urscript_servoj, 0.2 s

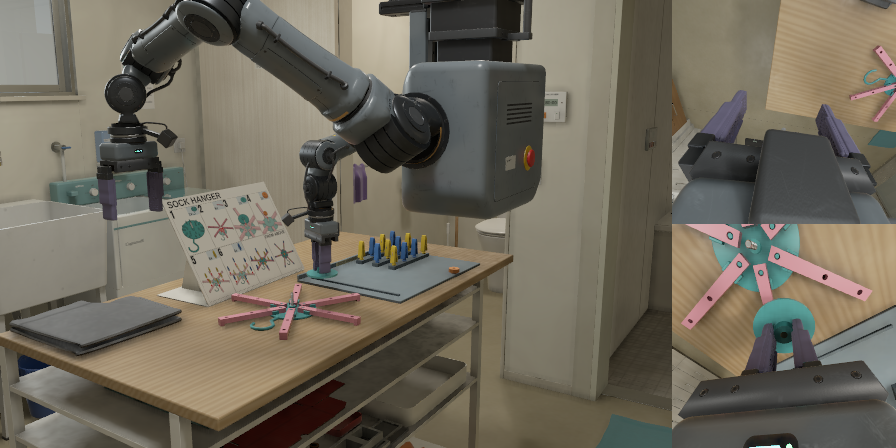R joints 93 29 -109 102 -72 -1 -81, 459 -137 98, 0 0 -100, 89 -45 0, 24. L joints -33 135 27 97 -70 35 127, 487 417 332, 0 0 -100, 0 -100 0, 94. Torso joints 688. Base. Camera -507 1210 542, 55 -81 -20, -83 -56 -1
servoj([1.6149, 0.5017, -1.9084, 1.7739, -1.2573, -0.0257, -1.4171]) # right
rq_move(191) # right
servoj([-0.5686, 2.3616, 0.4682, 1.6907, -1.2209, 0.6049, 2.2092]) # left
rq_move(0) # left
set_torso([0.688])
set_base([0.000, 0.000, 0.0000])

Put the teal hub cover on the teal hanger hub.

servoj([1.6461, 0.3414, -1.9514, 1.6721, -1.2117, 0.0329, -1.3556]) # right
rq_move(255) # right
servoj([-0.5709, 2.3590, 0.4683, 1.6918, -1.2178, 0.6020, 2.2104]) # left
set_torso([0.690])
set_base([0.000, 0.000, 0.0001])
